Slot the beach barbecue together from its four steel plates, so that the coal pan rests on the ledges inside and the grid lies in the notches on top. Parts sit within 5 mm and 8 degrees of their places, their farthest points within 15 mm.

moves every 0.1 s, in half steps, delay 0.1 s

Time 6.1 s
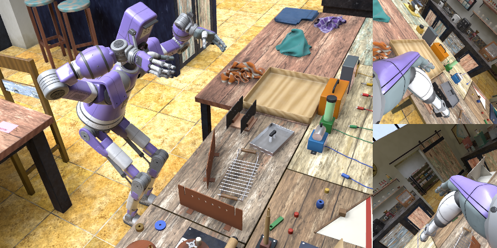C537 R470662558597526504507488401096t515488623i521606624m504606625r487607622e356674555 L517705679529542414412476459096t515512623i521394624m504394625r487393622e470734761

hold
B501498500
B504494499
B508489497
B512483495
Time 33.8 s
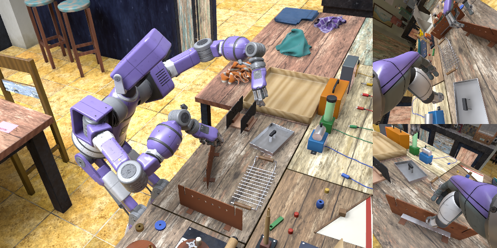C537 R503757554506595531598499482042t515518624i524575625m506575626r490540566e430736487 L563733593531595490527501596043t515482625i524424626m507424626r490460566e505703667

R500512498
R500520500500502502500t500505500i500495500m500494500
R500526500t500504500i500495500m500494500
R500532500t500504500i500495500m500494500e494510499
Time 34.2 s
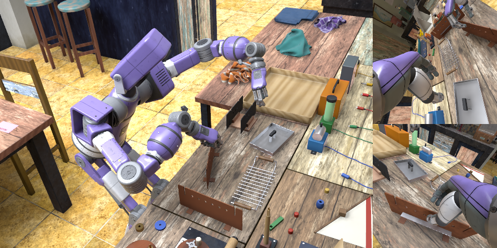C537 R503760554506595531598500482031t515524624i524569625m506569626r490540566e429737487 L563733593531595490527501596043t515482625i524424626m507424626r490460566e505703667

R500534498t500504500i500495500m500494500
R502532498t500504500i500495500m500494500
R500532500t500504500i500495500m500494500
R500524500t500505500i500495500m500494500
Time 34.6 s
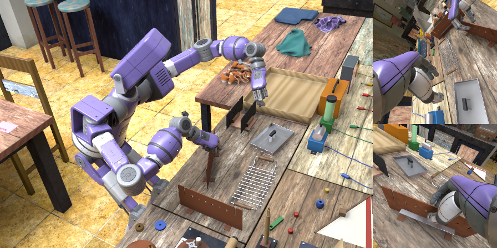C537 R503767553505595531598500482017t515529624i524562625m506560626r490540566e428741487 L563733593531595490527501596043t515482625i524424626m507424626r490460566e505703667

R500516500t500505500i500495500m500494500
Rt500505500i500495500m500494500
Rt500505500i500495500m500494499
Rt500505500i500495500
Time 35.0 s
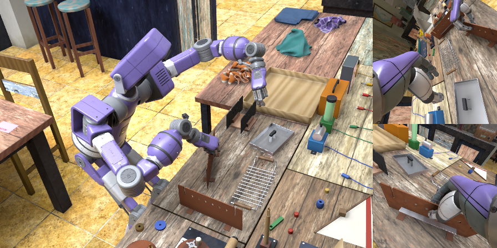C537 R503769553506595531598500482005t515535625i524556626m506553626r490540564e427742487 L563733593531595490527501596043t515482625i524424626m507424626r490460566e505703667

Rt500505500i500494500m500499499
Rt500505500
Rt500505498i499497498m499495498
Rt501516493i497492496m499489495r500500499
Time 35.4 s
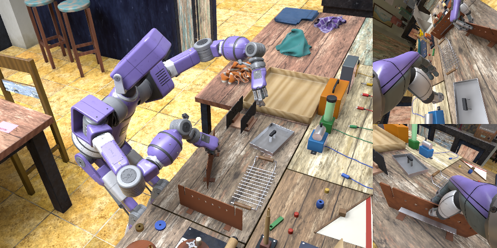C537 R503769553506595531598500482000t515538625i524553626m507553626r490540564e427742487 L563733593531595490527501596043t515482625i524424626m507424626r490460566e505703667

Rt503527487i496487493m498485492r500500497
Rt503529486i496485493m498484491
Rt503529486r500500497
Ri499486494r500498504
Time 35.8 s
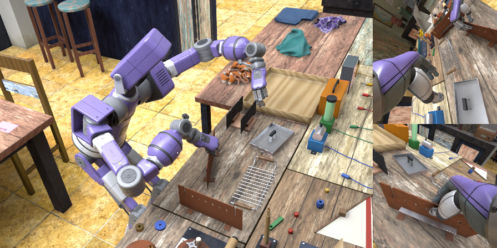C537 R503769554506595531598500482000t515539624i520552625m508551625r490540562e427742487 L563733593531595490527501596043t515482625i524424626m507424626r490460566e505703667

Rt504529486m498490495r500499505
Rr500499505
Rr500500506
Ri495488495r500500506
